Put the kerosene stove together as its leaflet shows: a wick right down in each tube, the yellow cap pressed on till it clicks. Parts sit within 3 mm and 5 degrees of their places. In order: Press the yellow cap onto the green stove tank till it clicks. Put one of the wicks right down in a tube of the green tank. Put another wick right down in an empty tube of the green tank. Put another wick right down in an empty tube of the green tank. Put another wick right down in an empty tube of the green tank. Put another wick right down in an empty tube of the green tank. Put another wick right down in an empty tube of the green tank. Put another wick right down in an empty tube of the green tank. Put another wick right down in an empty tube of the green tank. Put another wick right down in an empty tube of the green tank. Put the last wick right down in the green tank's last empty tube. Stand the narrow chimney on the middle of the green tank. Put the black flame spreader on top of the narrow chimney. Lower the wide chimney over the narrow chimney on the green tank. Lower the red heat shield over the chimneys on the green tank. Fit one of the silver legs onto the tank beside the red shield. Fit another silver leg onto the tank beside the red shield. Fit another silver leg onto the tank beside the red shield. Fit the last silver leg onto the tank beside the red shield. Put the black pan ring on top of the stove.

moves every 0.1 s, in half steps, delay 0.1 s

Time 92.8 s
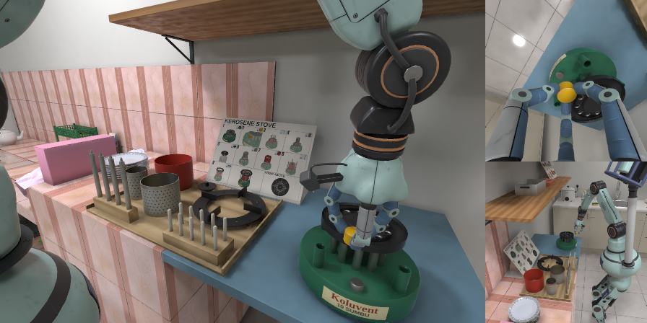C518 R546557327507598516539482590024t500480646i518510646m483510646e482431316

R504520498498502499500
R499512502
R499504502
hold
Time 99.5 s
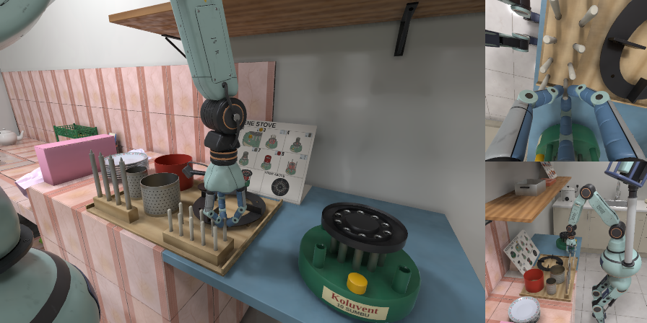C518 R489577369499600500572500570007t500488646i509505647m489506647e465433349

Rt500506497i490494494m509495495
Rt500508496i489494494m510494494
hold
R500498500
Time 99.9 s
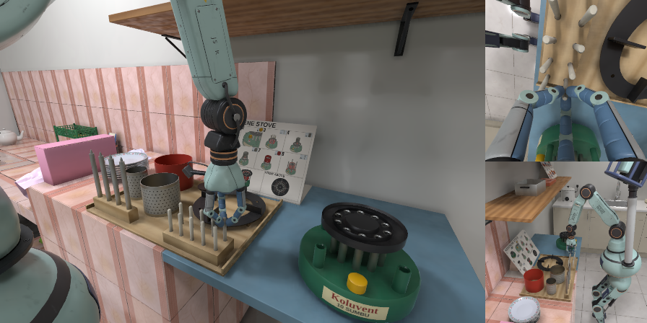C518 R489577369499600500572500569004t500489646i508504646m491505646e465433349

R500484500
R500468500
R501446498
R504432498
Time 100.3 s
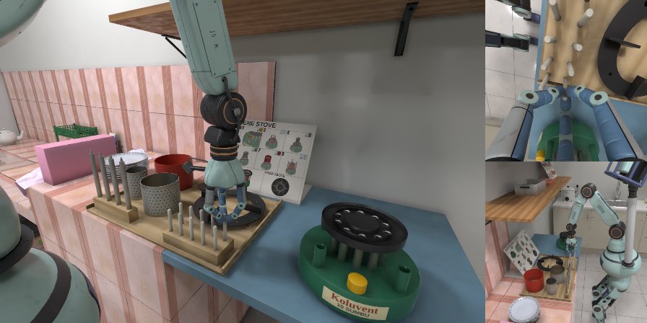C518 R489574369500600501572500569004t500489646i507504646m491505646e463430347

R524436492
R549450487
R573454481
R589450477
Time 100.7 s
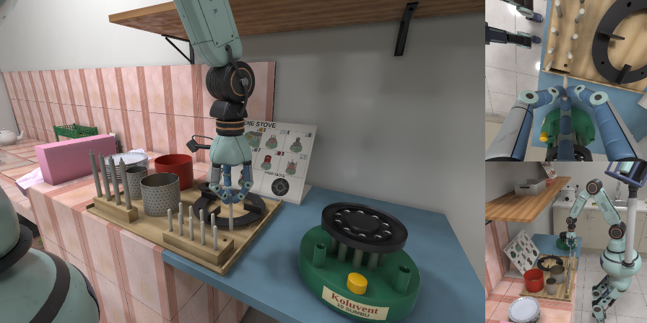C518 R495560368500600501572500569004t500489646i507504646m491505646e458423339

R595450476498500499500
R595452476
R596454477
R601456478
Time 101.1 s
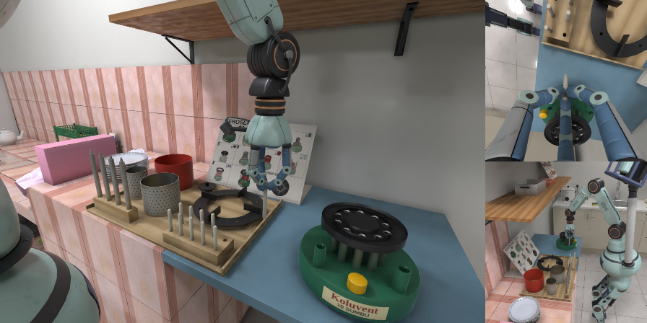C518 R515549363499600500572500569004t500489646i507504646m491505646e463423333

R601462481
R603468482
R604476480
R604482477
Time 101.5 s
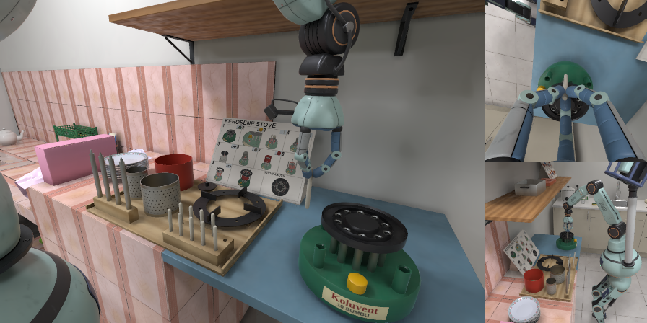C518 R537540358499600500572500569004t500489646i507504646m491505646e472427331

R605484476
R601484473499500497500i491494495
R590486473
R573488476
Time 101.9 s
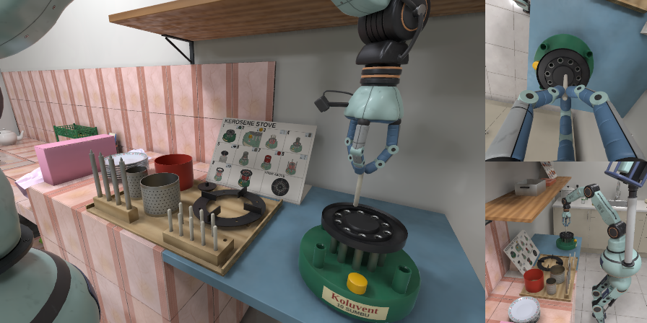C518 R561537353499600500572501569004t500489646i507504646m491505646e485437329

R547496488
R523502494
R508504498
R503506499
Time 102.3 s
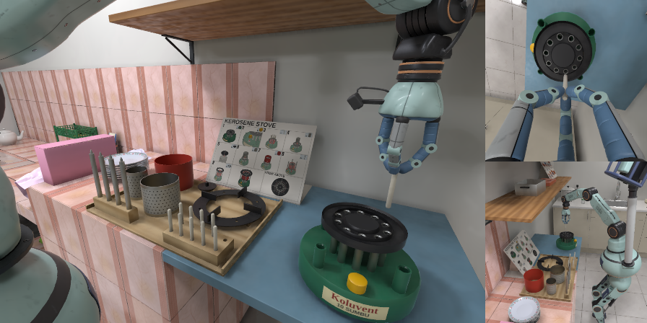C518 R572535350500600500572500569004t500489646i508504646m491505646e492445328

R500504500
hold
hold
R499526502
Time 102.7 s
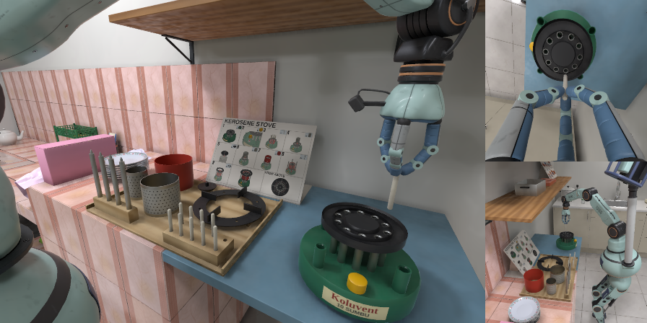C518 R572536349500600500572500569004t500489646i508504646m491505646e492445328

R501550503
R501550503
R501542503
R500548500
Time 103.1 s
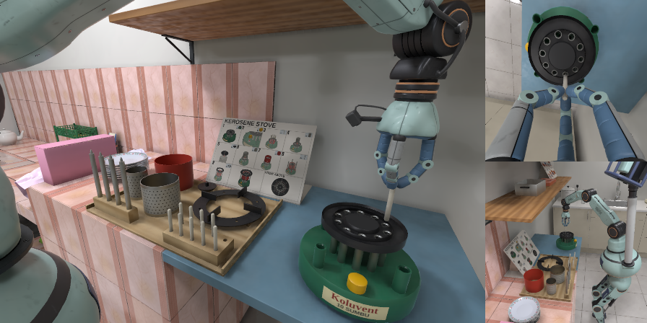C518 R572544350500600500572500569004t500489646i508504646m491505646e494448329

R501554498
R503560499
R503558502
R502548501t500508496m508496496
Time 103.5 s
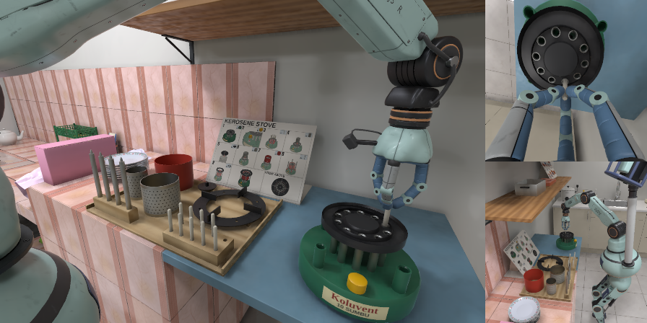C518 R572556350500600500572500569004t500489646i508504646m491505646e497453330

R503534499
R500518500
R500506500
hold
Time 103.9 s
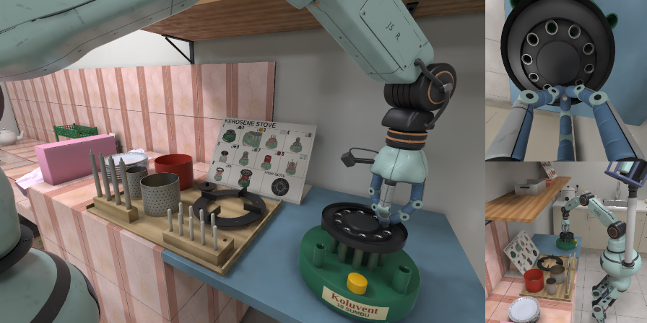C518 R573563350500600500572500569004t500489646i507503646m491504646e499457331

hold
R500500500
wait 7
Rt500506497i494496496m506497497
R500502500t500502499i498499499m502499499
R500504500t500499500i501501500m499501500
Rt500497500i503502500m497502500
Rt500495500i505503500m495503500
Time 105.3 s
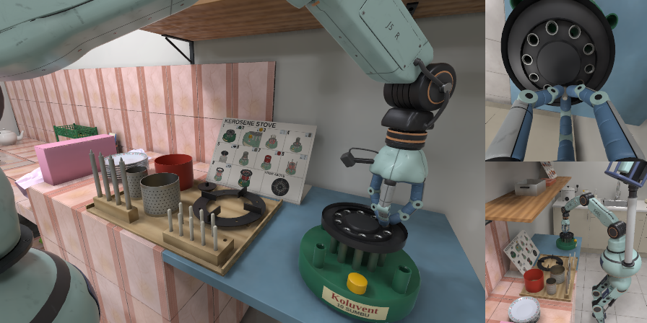C518 R573563350500600500572500569006t500487646i509504646m490505645e499457330

Rt500488500i512507500m488507501
Rt500491500i510506500
Rt500493501m494504501
Rt500495502
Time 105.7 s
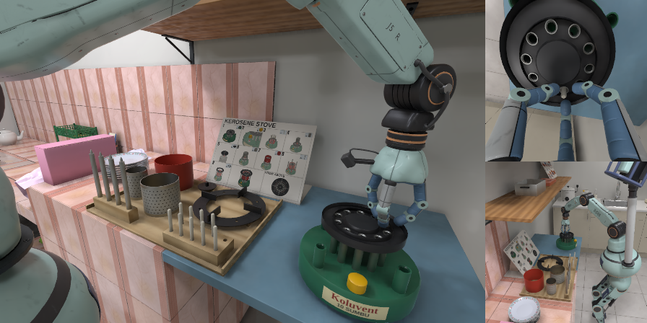C518 R573563350500600500572500569027t500479645i519510646m480511646e499457331

hold
R499498502t500496502
R497486501t500496502
R497474501
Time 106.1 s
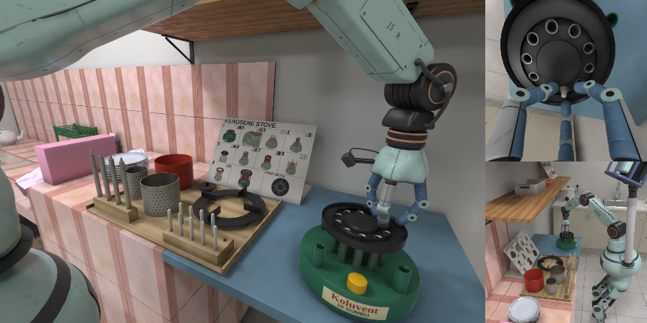C518 R573563350500600500572500569031t500477646i520511646m480512646e499457330

R494466501t500499500
R487464501t500502499
R468468501
R447474504
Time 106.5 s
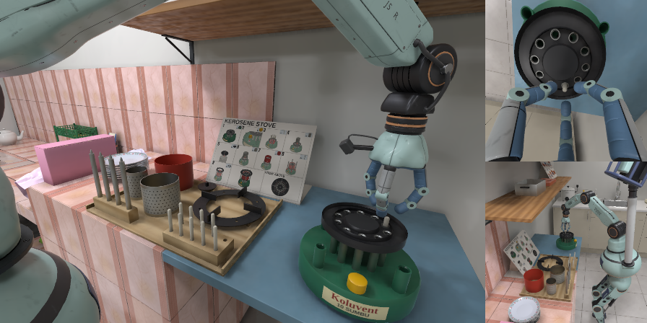C518 R571556350500600500572500569031t500476647i520511646m480512646e497452330

R423474507
R408476509
R400482510
R399488512
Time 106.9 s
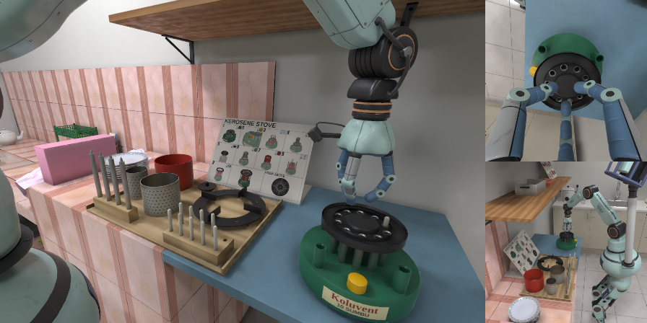C518 R553550351501600500572499569031t500477647i520511646m480512646e486439330

R399494515
R400500518
R400506518
R400508518
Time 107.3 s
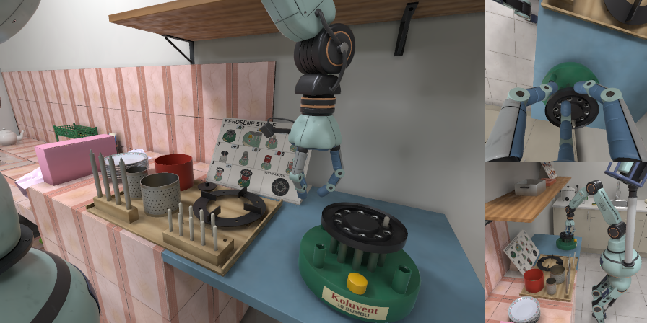C518 R530549355501600500572499569031t500477647i520511646m480512646e472427331

R398510517
R399512515
R399512515501500503500
R402514514
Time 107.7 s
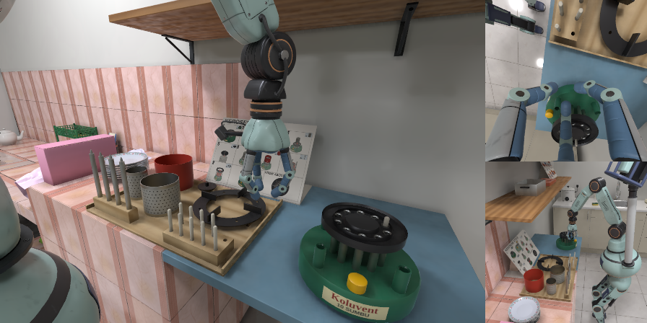C518 R508552358501600500572499569031t500477647i520511646m480512646e461421332

R404516511
R412516509
R435518508
R461520505
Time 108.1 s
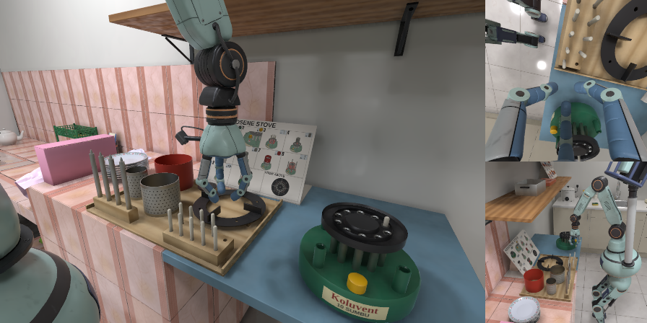C518 R488555360501600500572500569031t500477647i520511646m480512646e452418332

R482524502
R496526499
R500518500
R500508500
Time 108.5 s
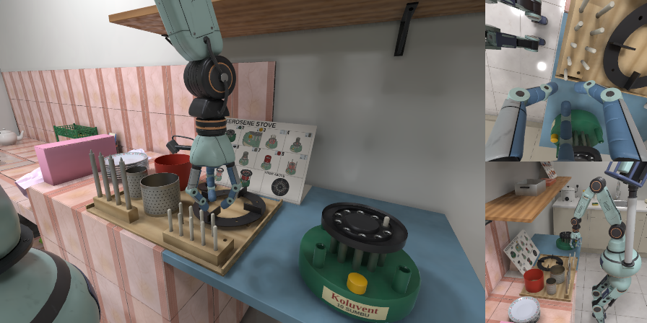C518 R484560361500600500572500569031t500477647i520511646m480512646e453419335

R502504501
hold
hold
hold
R500522500t500505500i496498500m504498500
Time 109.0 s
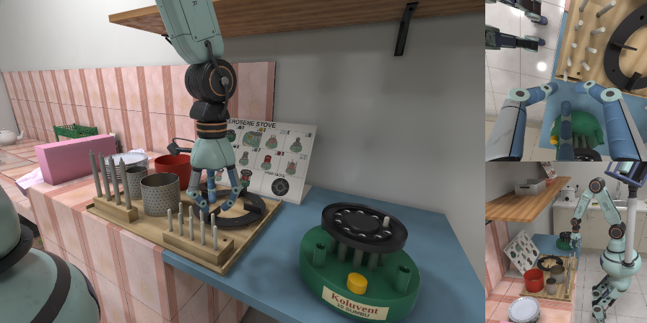C518 R484561361500600500572500569031t500477647i520511646m480512646e454420336

R501544498
R501560498t500505500i496498500m504498500
R500562500t500505500i496498500m504498500
R500548500t500505500i496498500m504498500
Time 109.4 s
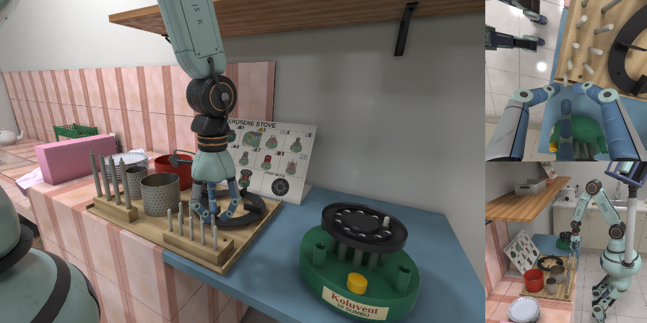C518 R484569361500600500572500569022t500482646i517509646m483510646e459425341

R500526500t500505500i496498500m504498500
R498512499t500505500i496498500m504497500
Rt500504500i496498500m504497500
R500500500i496498500m504497500
